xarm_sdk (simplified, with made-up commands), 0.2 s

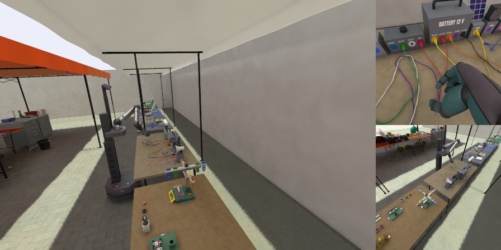R 452 -150 150, 17 49 -86, 77 -61 -19, 14, tips 15 26 124, 15 67 125, 6 43 74, -10 40 66, -22 39 60. Base. Camera 386 -2406 882, 28 92 -27, 95 -31 -5
arm.set_servo_cartesian([451.7, -150.4, 150.4, -167.2, -28.5, 45.5])
arm.set_gripper_position(126)
arm.move_thumb(15.0, 26.0, 124.0)
arm.move_index(15.0, 67.1, 125.4)
arm.move_middle(6.0, 43.5, 74.2)
arm.move_ring(-9.9, 40.0, 65.8)
arm.move_little(-21.7, 38.6, 59.9)
base.move(0.0, 0.0, 0.0)

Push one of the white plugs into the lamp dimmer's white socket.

arm.set_servo_cartesian([449.5, -145.8, 144.0, -167.2, -29.6, 57.0])
arm.move_thumb(14.4, 26.0, 124.0)
arm.move_index(14.6, 67.3, 124.8)
arm.move_middle(5.9, 43.7, 74.0)
arm.move_ring(-10.0, 39.9, 65.8)
arm.move_little(-21.4, 38.6, 59.9)
base.move(0.2, -0.2, 0.0)
